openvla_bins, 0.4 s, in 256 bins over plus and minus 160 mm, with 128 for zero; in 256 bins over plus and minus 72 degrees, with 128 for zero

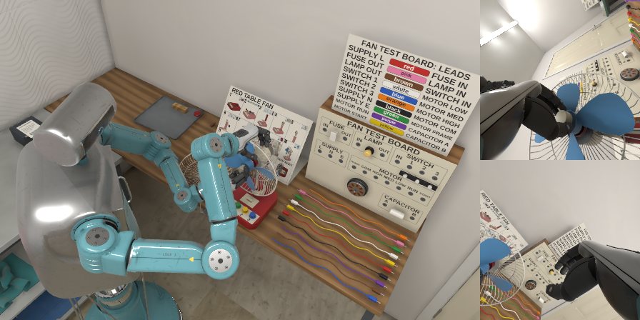R 56 -32 1174, 47 46 75, 56 -82 16, 34, tips 15 23 125, 21 71 125, 4 71 126. L 8 41 1390, 62 -55 55, -65 3 76, 23, tips 16 -27 124, 21 -64 125, 4 -65 126. Base. Camera 1281, 2 -70 -71

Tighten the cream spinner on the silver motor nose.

128 128 128 128 128 128 90 128 128 128 128 128 128 128 128 128 128 128 130 173 88 169 21 128 128 128 128 128 128 128 128 128 128 128 128
